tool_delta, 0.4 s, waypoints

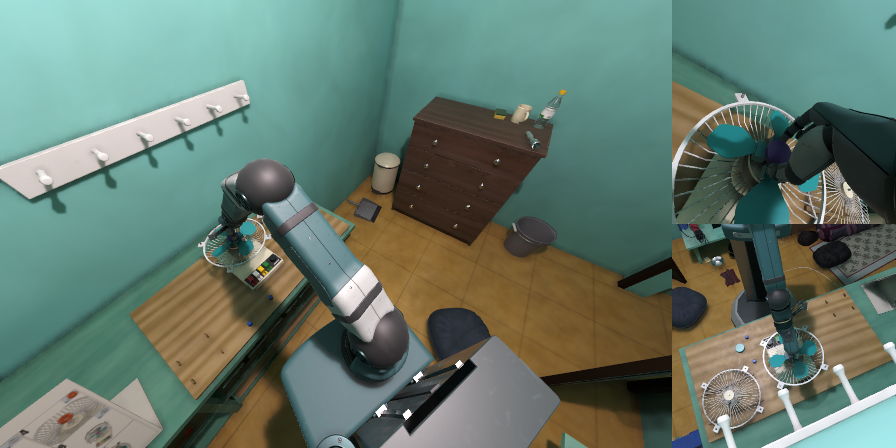R -413 711 533, -8 99 -6, -65 -1 76, 23, tips 12 21 124, 16 73 125, 6 45 63. Base. Camera 1666, 0 77 64, 100 0 0

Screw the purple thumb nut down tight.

R497499500499509513485t511522494i502477493m500500501 B500500500
